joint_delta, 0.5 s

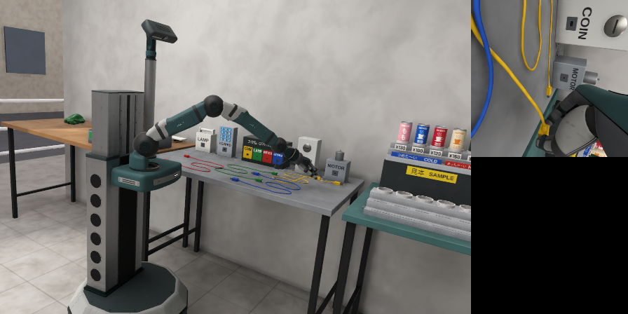R joints -32 50 73 -4 -66, 748 397 863, 79 -16 -60, 20 98 -1, 4, tips 13 33 124, 17 60 126, 6 44 65. Torso joints 485. Base. Camera 1008 -1262 1293, -37 90 -22, 91 40 9

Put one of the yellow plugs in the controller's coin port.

R430356754392495496t507526490i504476490m500501498
